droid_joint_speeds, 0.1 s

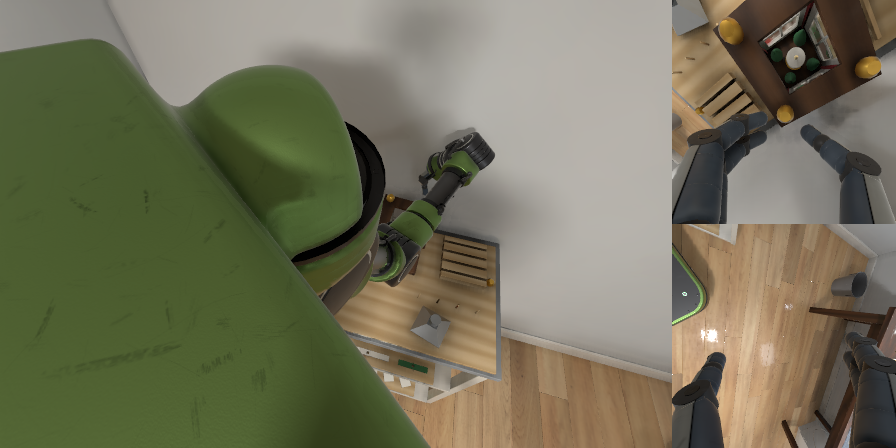R joints 21 -21 111 0 -105 0, 338 -315 112, 40 -15 -90, 85 -31 43, 126, tips 0 -75 146, 12 74 147, -12 74 147. L joints 27 30 73 -36 -91 -111, 573 539 259, 1 -3 -100, -18 98 -3, 36, tips 0 27 146, 12 -26 147, -12 -26 147. Torso joints 842. Base. Head 68 55. Camera 57 71 998, 22 53 -82, 93 -38 0

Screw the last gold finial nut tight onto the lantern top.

[0.02, 0.00, 0.00, 0.00, 0.00, -0.02, 0.00, 0.000, 0.000, 0.000, 0.000, 0.000, 0.000, 0.000, 0.000, 0.000, -0.01, -0.01, 0.03, 0.00, -0.02, 0.00, 0.71, 0.000, 0.000, 0.000, 0.000, 0.000, 0.000, 0.000, 0.000, 0.000, 0.000, 0.086, -0.071, 0.00, 0.00, 0.00]
